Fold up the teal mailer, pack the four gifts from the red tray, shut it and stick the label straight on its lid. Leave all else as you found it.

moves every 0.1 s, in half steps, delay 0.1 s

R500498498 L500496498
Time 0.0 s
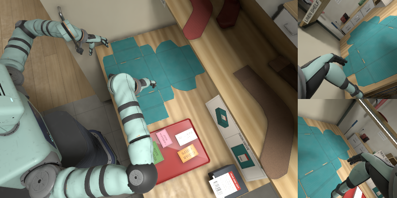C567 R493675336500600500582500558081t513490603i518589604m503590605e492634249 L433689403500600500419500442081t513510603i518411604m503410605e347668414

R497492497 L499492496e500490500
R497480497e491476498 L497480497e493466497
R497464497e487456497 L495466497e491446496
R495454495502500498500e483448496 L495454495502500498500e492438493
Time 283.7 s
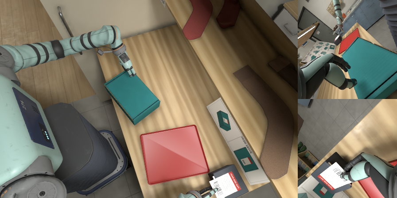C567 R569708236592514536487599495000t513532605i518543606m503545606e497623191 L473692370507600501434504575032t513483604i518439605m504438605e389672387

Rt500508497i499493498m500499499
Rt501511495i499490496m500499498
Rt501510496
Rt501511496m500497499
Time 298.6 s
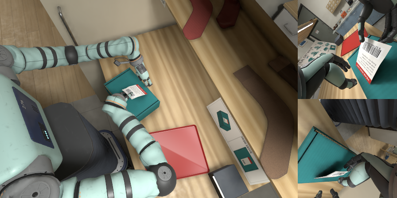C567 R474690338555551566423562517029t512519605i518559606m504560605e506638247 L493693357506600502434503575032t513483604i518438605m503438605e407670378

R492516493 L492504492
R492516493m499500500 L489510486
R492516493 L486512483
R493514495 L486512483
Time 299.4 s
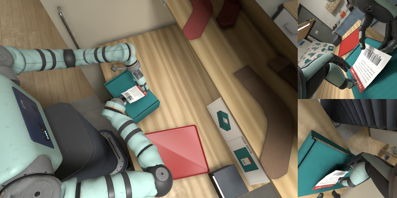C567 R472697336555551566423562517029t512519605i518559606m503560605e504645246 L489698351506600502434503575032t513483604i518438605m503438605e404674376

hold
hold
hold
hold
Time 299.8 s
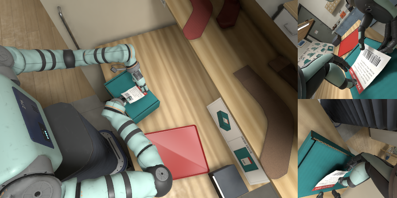C567 R472698336555551566423562517029t512519605i518559606m504560605e504645246 L489698351506600502434503575032t513483604i518438605m503438605e403674376

hold
hold
Rm500499499 L496510499
L496522499
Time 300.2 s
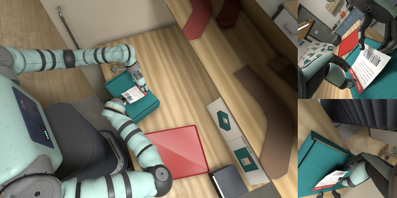C567 R472698336555551566423562517029t512519605i518559606m504560605e504645246 L489698351506600502434503575032t513483604i518438605m503438605e403674376

L498522498
L498516498
L498512498
Rm500501501 L498510498
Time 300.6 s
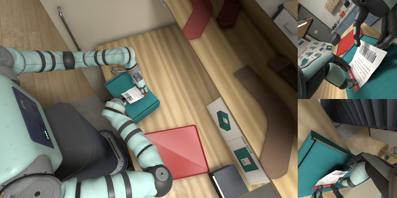C567 R472698336555551566423562517028t512519605i518559606m504559604e504645246 L489703351506600502434503575032t512483604i518438605m503438605e402676374

L498510498
hold
hold
Rm499500500
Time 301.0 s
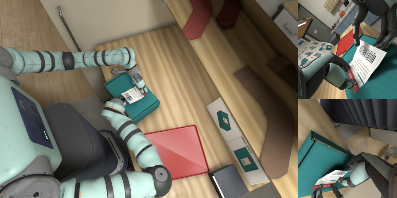C567 R472698336555551566423562517029t512519605i518559606m504560605e504645246 L488703351506600502434502575032t512483604i518438605m503438605e402676374

R500498500 Lt502500501
hold
Li500500501
hold
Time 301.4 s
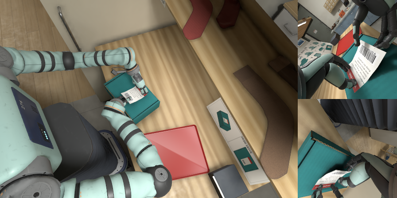C567 R472698336555551566423562517028t512519605i518559606m503560605e504645246 L488703351506600502434502575032t512483604i518438605m503438605e403676374

L498510498
Rm501500500 L493510495t502501501
L488510492
L485510489i500500499
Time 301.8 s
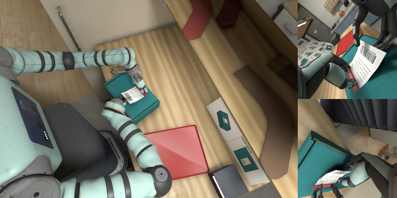C567 R472698336555551566423562517028t512519605i518559606m503560605e504645246 L488703351506600502434502575032t511483604i517439606m503438605e402676374

L485510487t506501501
L483510487
L483510487t510500501
L483510487t511500500
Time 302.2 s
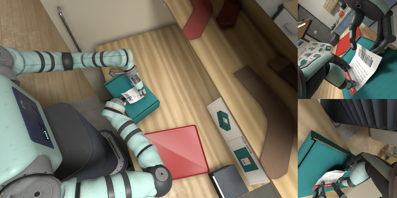C567 R472698336555551566423562517028t512519605i518559606m504560605e504645246 L486703349506600503435502576032t507483605i517439605m503438605e400677374

L481510488t512500500
Rm500500499 L481510486t511500500i501499501
L481510486t509500500
hold
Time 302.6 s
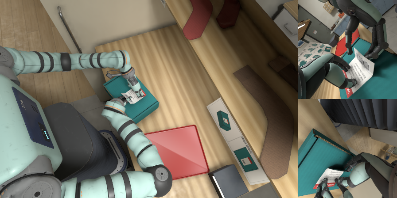C567 R472698336555551566423562517028t512519605i518559606m504560605e504645246 L483704346506600503434502575031t512482604i517438605m503438605e398678374

Rm499501500 Lt507501501
Li500501500
Lt505502501
Rm500501501
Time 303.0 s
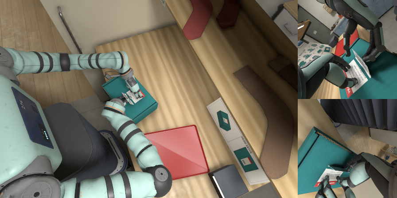C567 R472698336555551566423562517028t512519605i518559606m503560604e504645246 L482703346506600502435502576032t516482604i518438606m503438605e397679374

R495500497m500499501 Lt502501501
R492500493
R490500492 Lt500501500
R492502493 Lt500502500
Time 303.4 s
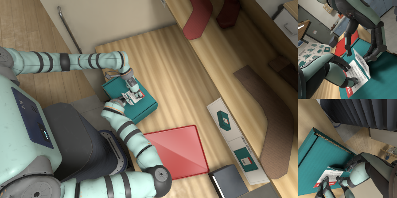C567 R471698335555551566423562517028t512519605i518559606m503560605e504645246 L482703345505600502434502576032t517483605i518439606m503438605e397679374

R493502495 L498510498t499502500
R493498495 Lt498502500
R495498495
R495498495 Lt497501501
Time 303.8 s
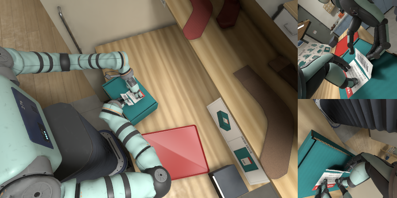C567 R470698334555551566423562517028t512519605i518559606m503559605e504646246 L482704345505600502434502575032t516483604i518439606m503438605e397679374

R495498497 Lt497501501
R495498497 Lt496501501
Lt496501500
Lt496501500
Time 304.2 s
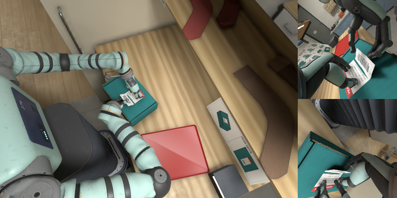C567 R469698333555551566423562517028t512519605i518559606m503559605e504647245 L481703345505600502434502575032t515483605i518439606m503438605e397679374

Lt496501500
Lt495501500
hold
R498498498 Lt494501500
R495498497
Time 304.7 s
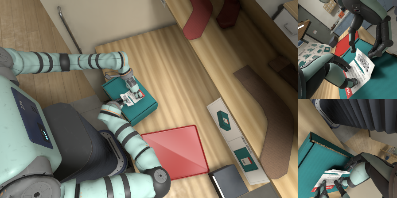C567 R469698333555551566423562517028t512519605i518559606m503559605e504647245 L481703345505600502434502575032t514483605i518439606m503438605e397679374

R495498495
R495498495
R495498497 Lt494501500
R495500497
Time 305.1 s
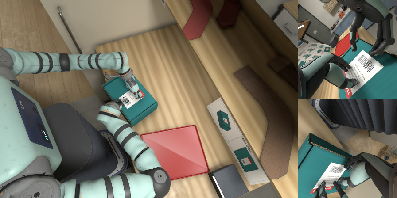C567 R468698332555551566423562517028t512519605i518559606m503559605e504647245 L481704345505600502434502575032t514483604i518439606m503438605e397679374

R493500497 Lt494500500
R495498497
R498498498
hold
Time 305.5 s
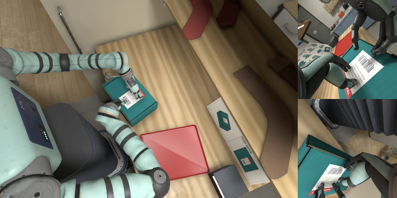C567 R466699331555551566423562517028t512519605i518559606m503559605e503648245 L481704345505600502434502575032t513483604i518439606m503438605e397679374

hold
R485496489t500503500i500496500m500497500 L500508502t494500500e498510490
R471494478t500506500i500493500m500494500 L500506502500502498500
R468500476495498497500 Lt494500500
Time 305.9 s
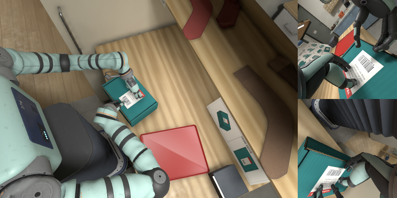C567 R464698330555551566423562517025t512520605i518558606m503558606e503648245 L481704345505600502434502575032t512483604i518439606m503438605e397679374

R471508482490496492500t500505500i500493500m500494500
R473520488485494487500t500505500i500493500m500494500 Lt496500500
R474530493480492484500t500505500i500493500m500494500 Lt497500500
R477534497478492482500t500505500i500493500m500494500
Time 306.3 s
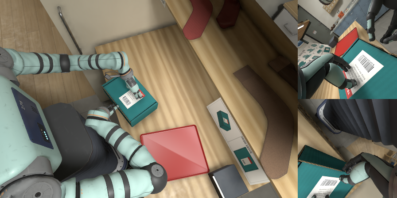C567 R458702326557552564428568509011t513526605i518549606m503551606e502650248 L481703345506600503435502576032t511483605i518439606m503438605e397680374

R481534498478492484500t500505500i500493500m500494500 Lt498500500
R492534502486494491500t500505500m500494500
R503534505493498495500t500505499 Lt498500500
R510524506t500506500 Lt499501500
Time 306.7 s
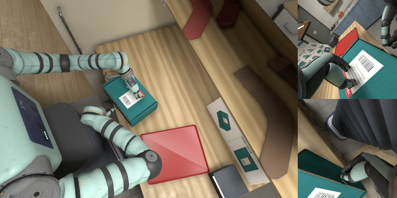C567 R455710326559554560434575496000t513532605i518542605m503544606e498652258 L481704345506600502435502576032t511483604i518439606m503438605e397680374

R510512508t500504499i499498500m501498499
R507504505t501507497i499494498m501497498 L492506493
Rt501511496i499492497m501496498 L483506487t499500500
Rt501504499i500496499m500499500 L478506484t502500500
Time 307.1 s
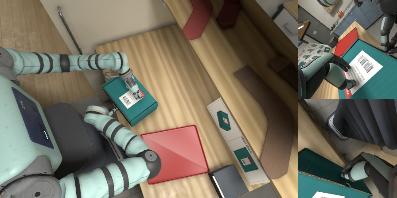C567 R457713327559555559435576496000t512535604i518542605m504541605e497653258 L481704344506600503435502576032t508483604i518439606m503438605e397680374

Rm500499500 L475506481t504500501
Rt501503499 L475506481t506501501i500499500
Ri499497499m500499499 L475506481t507501501
L477506480t508501501
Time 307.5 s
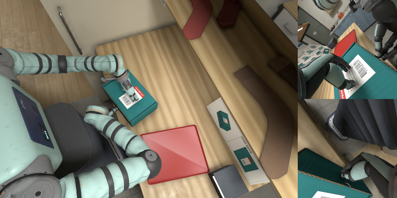C567 R457713327559555559435576496000t512535604i518542605m504541605e498653258 L476704341506600503435502576031t507483604i518439605m503438605e393682373

L478506482t509501501
L478506482t509501501
Ri500497499 L478506482t509501501
L475506481t509501501
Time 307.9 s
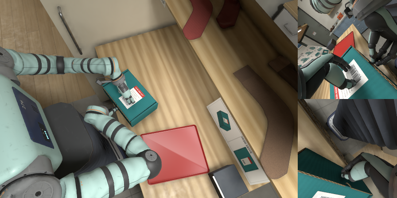C567 R457713327559555559435576496000t512534604i518542605m504541605e498653258 L472704338506600503435502576032t510483604i518438605m503438605e390683373

L478506482t510501500e481514488
L485506489
hold
L495506497498500500500
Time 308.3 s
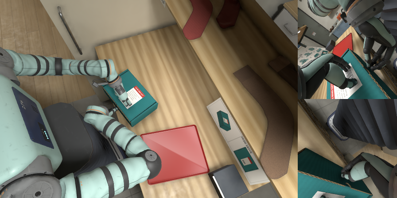C567 R457713327559555559435576496000t512534604i518542605m504541605e498653258 L469704335506600503435502576032t514483604i518438605m503438605e387684372

hold
L498506498t501499501i500503500m500503500
L495506507t498497501i500504500m500504500
L493506516t497496500i500504500
L496506519t497500500m500501500
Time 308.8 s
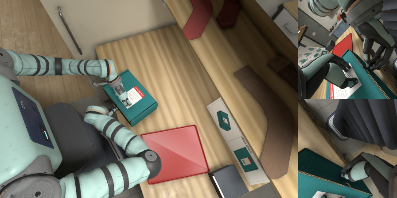C567 R457713327559555559435576496000t512534604i518542605m504541605e498653258 L468704336505600502435502576028t516481604i518440605m503440605e387684372

L505506521t496497499i500505499m500502499
Ri500498499 L513504522t497496499i500507498m500503499
Rt500503499 L519504522t497495499
L523504522t498496499i500505499m500503500
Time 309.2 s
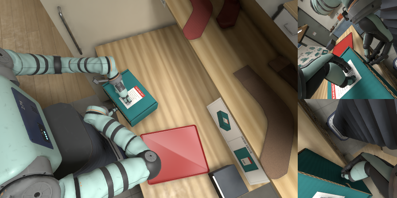C567 R457713327559555559435576496000t512534604i518542605m504541605e498653258 L469704339506600501435503576018t516475603i518444605m504443605e387683374

L523502520i500502500
L522502518t497502501i500499501m500500501
L522502518t498504502i500497501m500498501
L523502520t498505502i500495501
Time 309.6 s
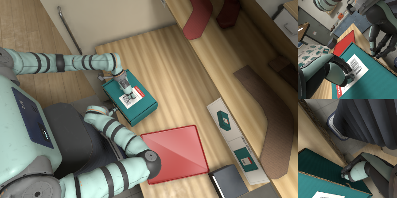C567 R457713327559555559435576496000t512534604i518540605m504541605e498653258 L474704344506600501435503576010t515470602i518450604m504446604e390681375

L523502520e517496494
Rt500503499i500501500 L523502520t498505501m500498500
L525502519t497506501i500498501
L522504518
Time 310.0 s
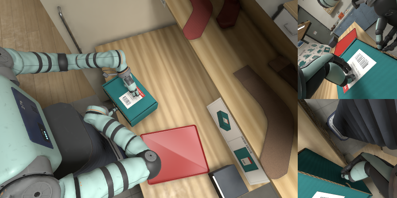C567 R457713327559555559435576496000t512533605i518540605m504541605e497653258 L479704348506600501435503576014t515472603i518445604m504444605e395680375

Rt501504498 L520504518
L513504513i500498500
hold
hold
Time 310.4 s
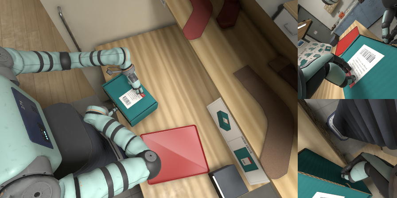C567 R457713327559555559435576496000t512533604i518540605m504541605e497653258 L483704351506600501435503576018t515474603i518445605m504443605e398678375

Lt497504501
L502504500t497503501
Rt500503499 L505504495t497502501
L510504490t497501501i499500500
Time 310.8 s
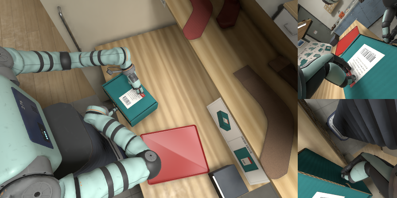C567 R457713327559555559435576496000t512533604i518540605m504541605e497653258 L483704351506600502435503576018t516475603i518444604m504443605e398678375

L513506487t496503501i500499501m500499501
L515506484t496502501
L515508484t496500500
L513508485t496498500
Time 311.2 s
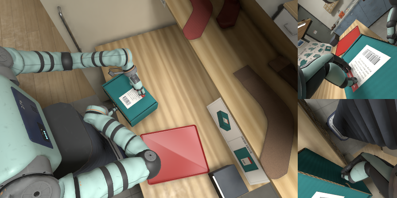C567 R457713327559555559435576496000t512533604i518540605m504541605e497653258 L486703349505600502435502576027t515482605i518443605m504442605e401677374

L508508490t496495500
Lt497493500
Lt497491499
hold
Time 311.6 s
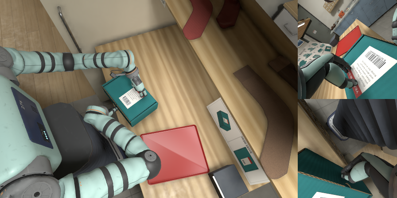C567 R457713327559555559435576496000t512533604i518540605m504541605e497653258 L488703347505600502435502576029t512484605i518443606m504442606e403677373

R498498500 L500504498i500498500m500498500
R488498513 L496482501t499501499i500492500m500493500
R478498523 L491456506t500510499i500487499m500487499
R475498528 L473448518t502519500i500483500m500483500
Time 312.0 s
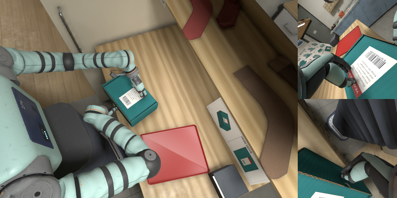C567 R456713329559555559435576495000t512533604i518540605m504541605e497654260 L487702347505600502435502576026t510478604i518440606m504440606e402676374

R477496526 L454454531t502522501i500482500m500482500e468492532
R488496521 L434466545t502521500i500485500m500482500e449496536
R503498514 L423474558t501516498i500489499m500486499e433494541
R513498512 L418480563t501509498i500491498e426490543
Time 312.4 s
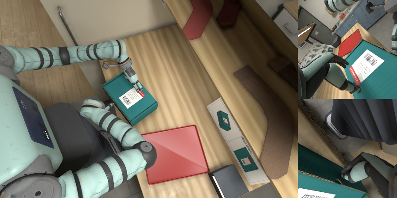C567 R452713334559555559435576495000t512533604i518540605m504541605e493654266 L479693354506600502435503576070t512502605i518419606m503419606e395674381

R515498511 L418482563e421486540
R517498511 L418482563m500498500e419484534
R516496509 L416482564e419480530
R514498509 L416480564e418476526
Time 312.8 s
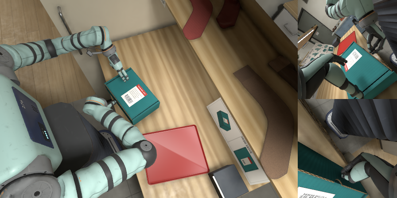C567 R455713337559555559435576495000t512534604i518540605m504541605e494653266 L461689368507600502435503576081t513510603i518411604m503411605e377672390

R512498510 L421480558e425474521
R507496505 L450488535
L484496510
hold
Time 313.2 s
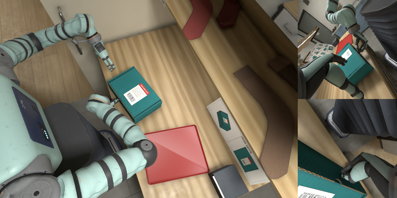C567 R458713339559555559435576495000t512534604i518541605m504541605e494652266 L445686380507600502435503576081t513510603i518411604m503410605e362668394

hold
hold
hold
R497498497
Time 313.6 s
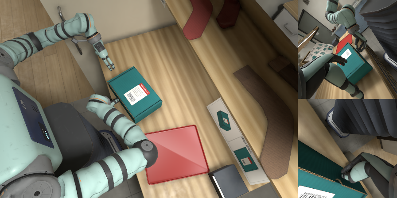C567 R458713339559555559435576495000t511534604i518541605m504541605e495652266 L445686380506600502435503576081t513510603i518411604m503410605e362667394

hold
hold
R499498496
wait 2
R490484482
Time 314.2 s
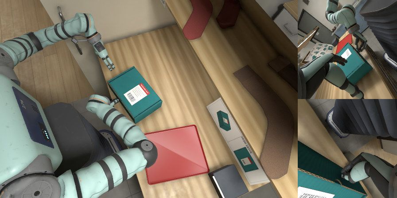C567 R458713339559555559435576495000t512534604i518541605m504541605e494653266 L445686380506600502435503576081t513510603i518411604m503410605e362667394

R482470467i500501500
R491456459t500491502i502512503m499511503
R505444456t500470503i502532503m499528505
R517438455t500459500i501543500m500544501
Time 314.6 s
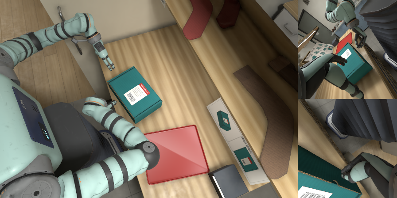C567 R456708333559555559435576495000t512533604i518542605m504542605e497650264 L445686380506600502435503576081t513510603i518411604m503410605e362667394

R525438454t501463497i500539496m500535499 L500496498
R532444450i498525495e532458448
R537450447m500511497
R541460444i499506498
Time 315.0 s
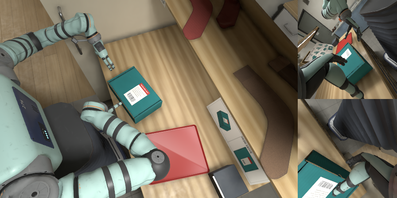C567 R461695323559555560434575496079t512492604i519584606m503584607e504641255 L445686380506600502435503576081t513510603i518411604m503410605e362667394

R543466443t500499500
R545468443
R543470445
R530476459t501501500
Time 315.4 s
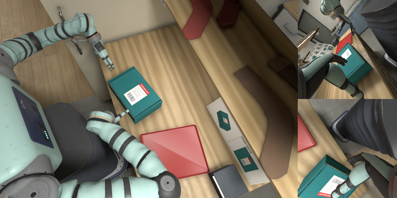C567 R470687311559555560435575495081t512489603i518589604m503590605e509632239 L445686380506600502435503576081t513510603i518411604m503410605e362667394

R519484473e499494457
R513488483e492534457
R509488486500498500500e481580451
R502486491502496500500e447660454
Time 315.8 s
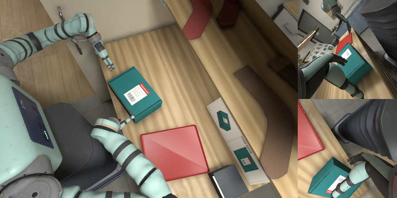C567 R475684305559555559434575495081t513489603i518590604m503590605e508631227 L445686380506600502435503576081t513510603i518411604m503410605e362667394

R513488483502500498500e403712458
R520494477502506498500e415646469
R511500483e460554486
R501498496500502498500e490512500
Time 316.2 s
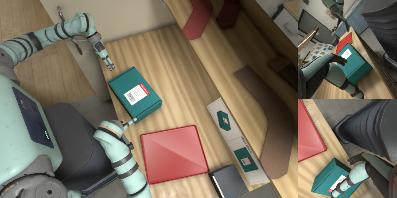C567 R478682301558555560434575495081t513489603i518590604m503590605e494664218 L445686380506600502435503576081t513510603i518411604m503410605e362667394

hold
hold
hold
hold
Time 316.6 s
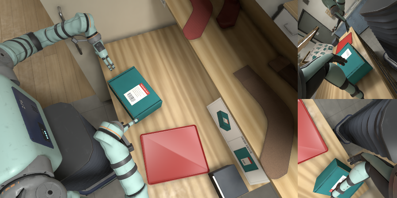C567 R479682301559555559435576495081t513489603i518590604m503590605e493665217 L445686380506600502435503576081t513510603i518411604m503410605e362667394

hold
hold
hold
hold
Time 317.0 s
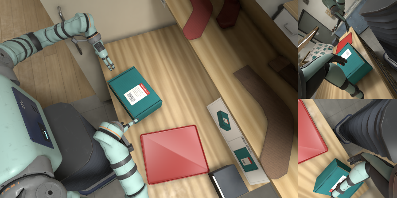C567 R479682301559555559435576495081t513489603i518590604m503590605e493665217 L445686380506600502435503576081t513510603i518411604m503410605e362667394

hold
hold
hold
hold
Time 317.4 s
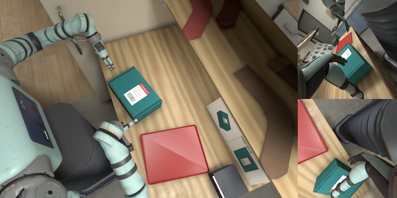C567 R479682301559555559435576495081t513489603i518590604m503590605e493665217 L445686380506600502435503576081t513510603i518411604m503410605e362667394

done
